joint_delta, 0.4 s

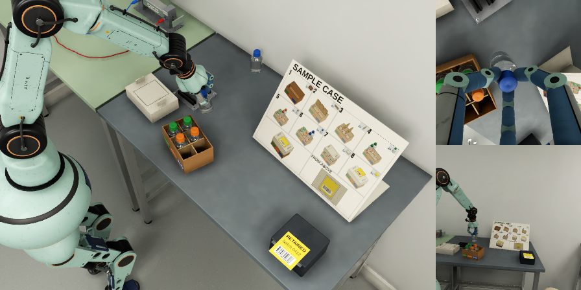R joints 17 11 114 23 29 18, 488 -112 179, 38 4 -93, 56 -80 19, 20, tips 0 -19 145, 14 8 144, -16 9 145. Torso joints 287. Base. Camera -41 -926 1217, 35 48 -80, 80 -60 -1

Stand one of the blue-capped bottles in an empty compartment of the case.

R589424528452607493485t500516492i486491492m517487490 B500500500
